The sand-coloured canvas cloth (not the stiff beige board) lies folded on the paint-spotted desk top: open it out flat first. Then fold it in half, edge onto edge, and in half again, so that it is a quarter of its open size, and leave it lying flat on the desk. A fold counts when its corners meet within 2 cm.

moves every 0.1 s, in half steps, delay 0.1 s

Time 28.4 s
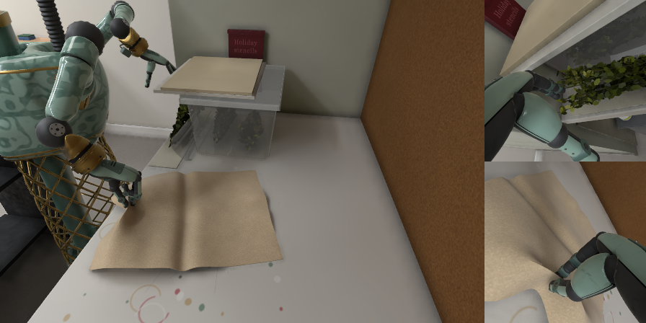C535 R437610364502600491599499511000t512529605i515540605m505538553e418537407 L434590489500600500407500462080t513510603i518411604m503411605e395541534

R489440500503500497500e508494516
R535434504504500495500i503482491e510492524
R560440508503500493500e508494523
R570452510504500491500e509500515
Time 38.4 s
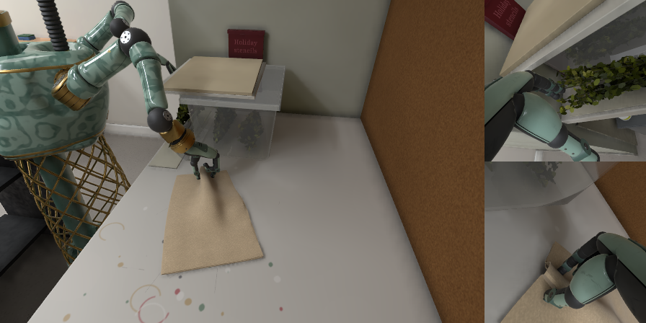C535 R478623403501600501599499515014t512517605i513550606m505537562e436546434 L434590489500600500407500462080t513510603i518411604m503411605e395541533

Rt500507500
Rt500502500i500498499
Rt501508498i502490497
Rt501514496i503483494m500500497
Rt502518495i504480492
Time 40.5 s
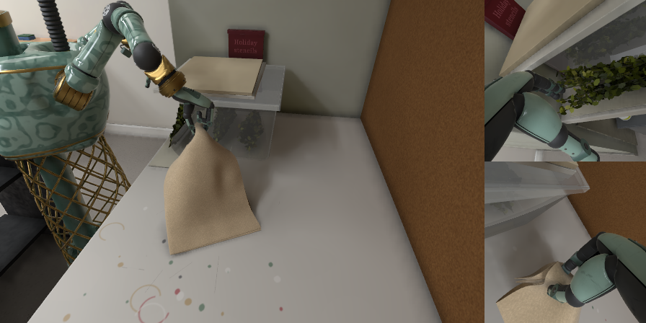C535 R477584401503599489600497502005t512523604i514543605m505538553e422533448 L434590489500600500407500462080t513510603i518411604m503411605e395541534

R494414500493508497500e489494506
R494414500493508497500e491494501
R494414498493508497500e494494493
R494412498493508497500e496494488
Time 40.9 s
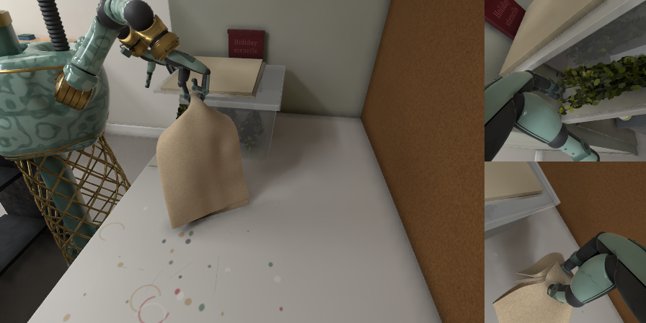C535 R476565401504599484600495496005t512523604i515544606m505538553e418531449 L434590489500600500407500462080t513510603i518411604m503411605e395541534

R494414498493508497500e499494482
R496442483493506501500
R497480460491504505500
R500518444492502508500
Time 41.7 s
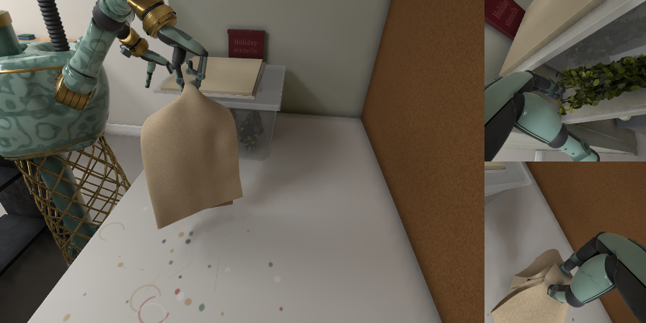C535 R476559386498597476600500490005t512523604i515544606m505538553e422531438 L434590488500600500407500462080t513510603i518411604m503411605e395541534

R496574462505500498500
R496574462504500500500
R498572462504500500500
R498560469505500498500
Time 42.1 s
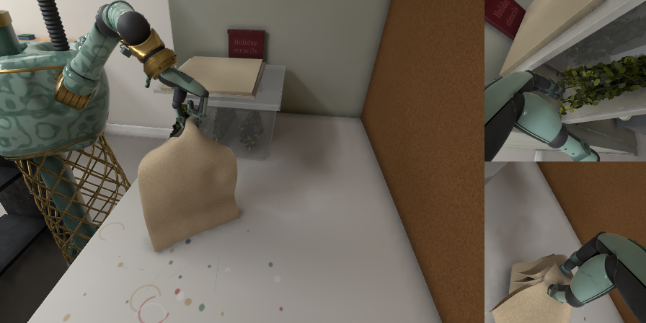C535 R476575377498598480600500491005t512523604i515544606m505538553e425534432 L434590489500600500407500462080t513510603i518411604m503411605e395541534

R497546477
R496526488
R497508497500500500500
hold
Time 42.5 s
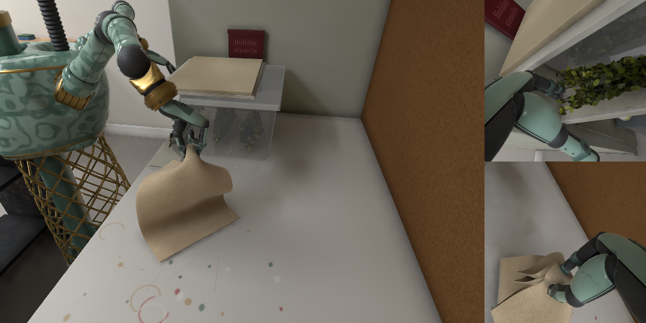C535 R476586371498598482600500491005t512523604i515544606m505538553e427536425 L434590489500600500407500462080t513510603i518411604m503411605e395541534

hold
hold
hold
R495480513501500498500
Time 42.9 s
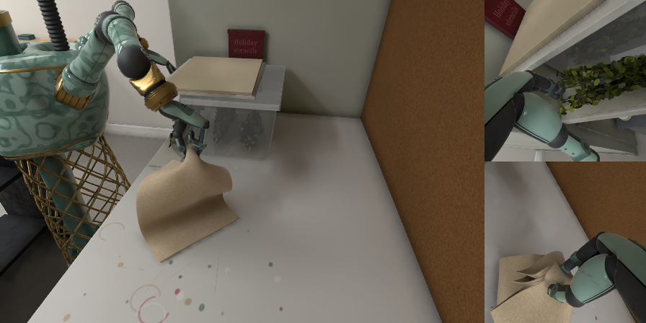C535 R476586371498598482600500491005t512523604i515544606m505538553e427536425 L434590489500600500407500462080t513510603i518411604m503411605e395541534

R494458526502500496500e495494522
R492440536500500496500e492490529
R492434540500500494500e488486530
R492430540500500494500
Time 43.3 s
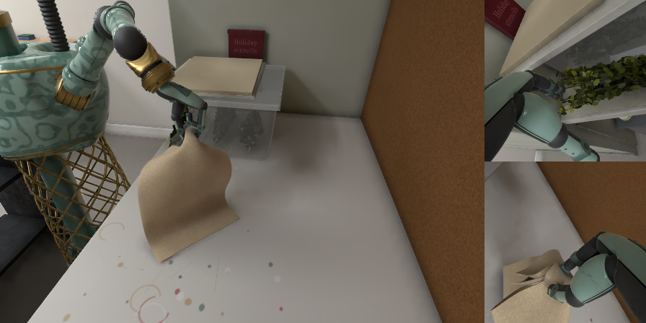C535 R476576377501599483600497491005t512523604i515544606m505538553e425534430 L434590489500600500407500462080t513510603i518411604m503411605e395541534

R492430540500500494500
R492432540500500494500
R492432540502500494500
R494430541502500494500
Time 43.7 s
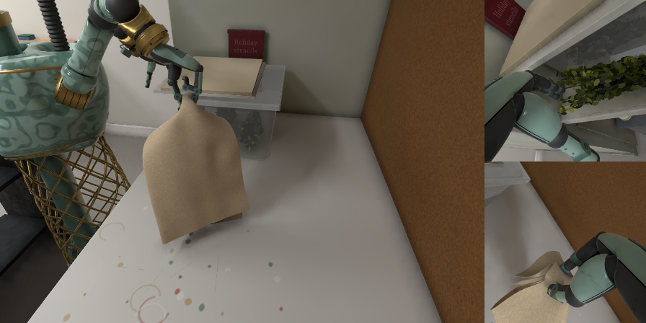C535 R475560386506598484599492490005t512523604i515544606m505538553e419529437 L434590489500600500407500462080t513510603i518411604m503411605e395541534

R492430540501500492500
R493434538501500492500e492496510
R492438536500500494500e496498505
R494452530
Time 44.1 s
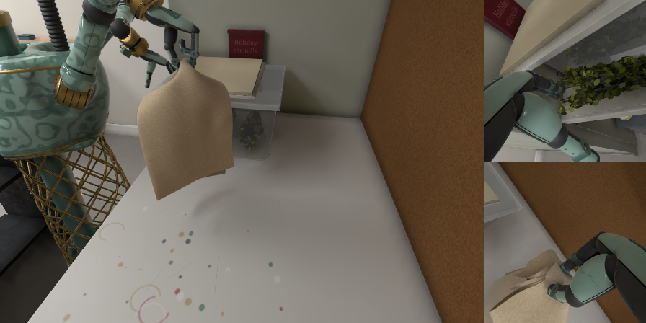C535 R474545395511598484599488490005t512523604i515544606m505538553e416527440 L434590489500600500407500462080t513510603i518411604m503411605e395541534

R495464522502500496500
R495480511
hold
hold
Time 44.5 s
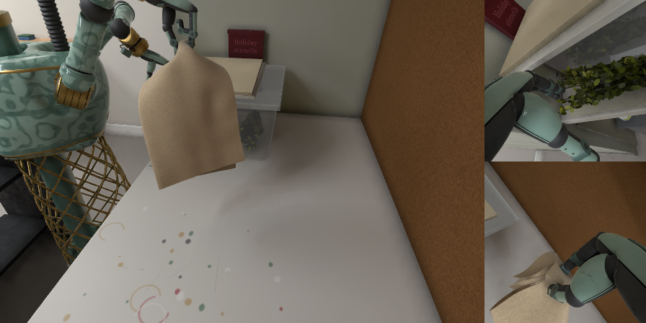C535 R473540397512598485599486490005t512523604i515544606m505538553e414527440 L434590489500600500407500462080t513510603i518411604m503411605e395541534

hold
hold
hold
hold
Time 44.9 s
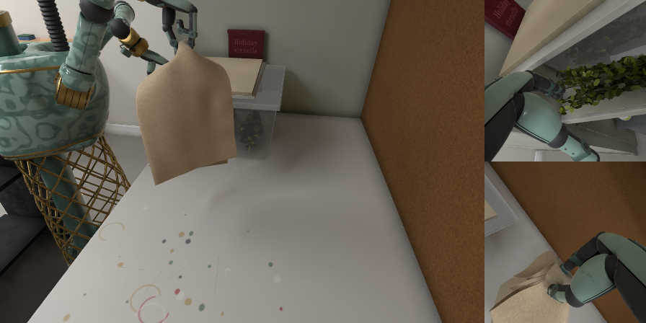C535 R473540397512598485599486490005t512523604i515544606m505538553e414527440 L434590489500600500407500462080t513510603i518411604m503411605e395541534

hold
hold
hold
hold
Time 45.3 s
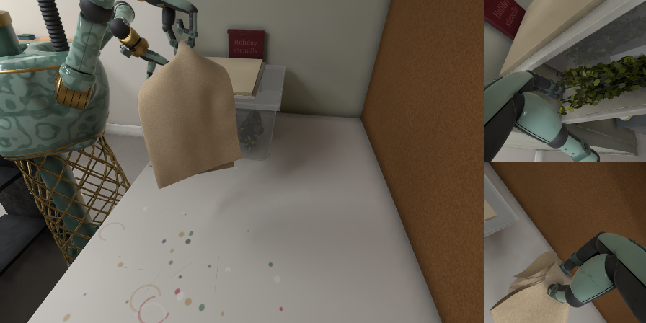C535 R473540397512598485599486490005t512523604i515544606m505538553e414527440 L434590489500600500407500462080t513510603i518411604m503411605e395541534

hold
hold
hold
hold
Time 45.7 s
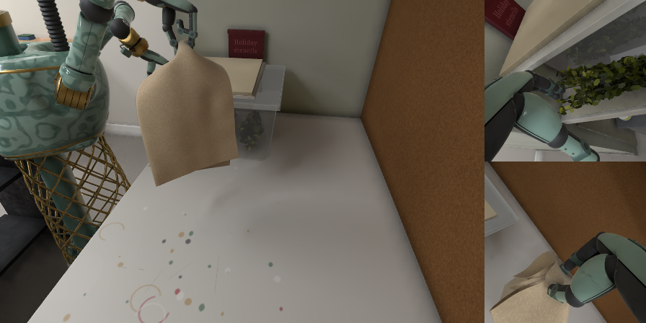C535 R473540397512598485599486490005t512523604i515544606m505538553e414527440 L434590489500600500407500462080t513510603i518411604m503411605e395541534

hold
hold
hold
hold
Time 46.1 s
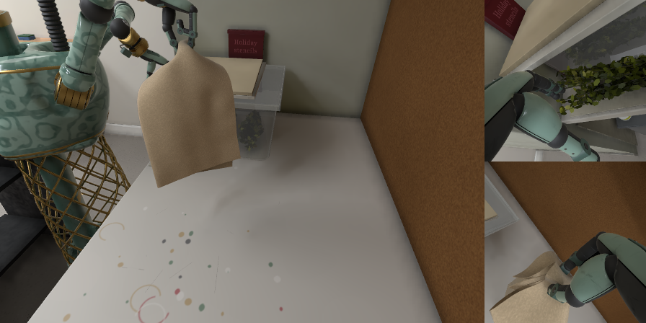C535 R473540397512598485599486490005t512523604i515544606m505538553e414527440 L434590489500600500407500462080t513510603i518411604m503411605e395541534

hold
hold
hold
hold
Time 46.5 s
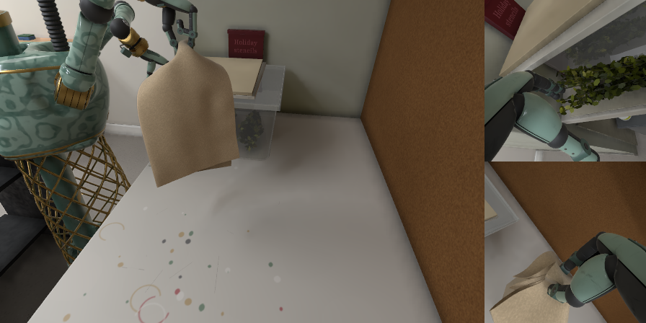C535 R473540397512598485599486490005t512523604i515544606m505538553e414527440 L434590489500600500407500462080t513510603i518411604m503411605e395541534

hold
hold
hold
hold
